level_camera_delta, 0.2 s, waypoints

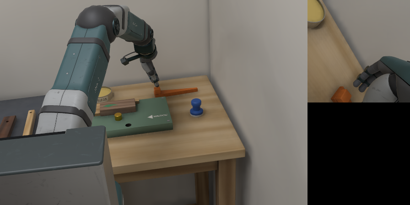R -52 637 1320, 29 95 -7, -17 12 98, 36, tips 15 21 124, 21 72 126, 4 72 125. Base. Camera 700, -4 48 88, 100 9 0

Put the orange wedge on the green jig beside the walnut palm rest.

R500500500500500500501t500500500i500500500m500500500 B500500500
